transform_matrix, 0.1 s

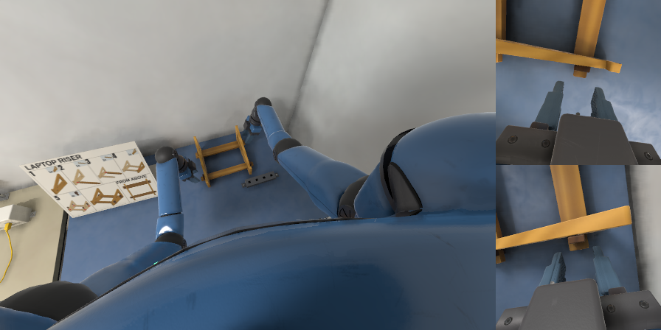R 648 -194 64, 0 37 -93, 100 1 0, 42. L 499 117 74, 0 -22 -98, -100 -1 0, 42. Base. Camera 91 -20 851, 44 -14 -89, -31 -95 0
right matrix: -0.006 1.000 -0.001 0.648 0.930 0.006 0.367 -0.194 0.367 0.001 -0.930 0.064; gripper: 0.042
left matrix: 0.014 -1.000 -0.001 0.499 -0.976 -0.014 -0.218 0.117 0.218 0.004 -0.976 0.074; gripper: 0.042
base: 0.000 0.000 0.000

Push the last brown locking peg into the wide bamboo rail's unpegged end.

right matrix: -0.007 1.000 -0.003 0.648 0.930 0.007 0.367 -0.214 0.367 0.000 -0.930 0.087
